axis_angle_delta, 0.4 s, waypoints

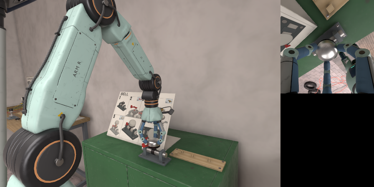R 408 18 91, 0 0 -100, -94 -35 0, 54, tips 0 -35 147, 29 18 146, -31 17 146. Base. Camera -138 -377 387, 76 63 -13, 63 -77 -7

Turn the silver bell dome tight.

position: 0.0 0.0 0.1; rotation: -0.01 0.00 1.00 48.3; gripper: 6.2; thumb: 0.0 -0.4 0.0; index: 0.4 0.1 0.1; middle: -0.3 0.2 0.0
base: 0.0 0.0 0.0
